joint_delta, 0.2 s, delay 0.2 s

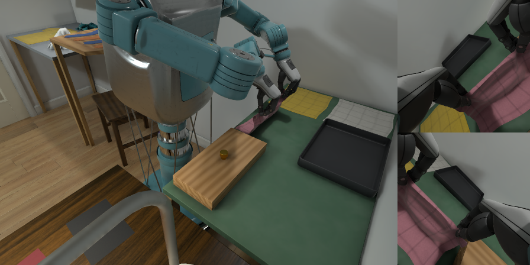R joints 83 -3 -101 107 45 -99 117, 364 75 109, -10 2 -99, 99 -9 -10, 0, tips 15 39 125, 20 51 126, 4 47 125. L joints 30 63 -42 137 37 -76 50, 386 239 109, -11 1 -99, -97 20 11, 0, tips 12 -38 126, 17 -52 126, 4 -49 126. Torso joints 292. Base. Camera 554 -647 552, -43 67 -60, 84 54 -1

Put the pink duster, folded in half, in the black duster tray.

R433490450467314460494500t502523491i499483493m500495497 L404489489468280646548500t505474490i503517493m501508495 B500500500
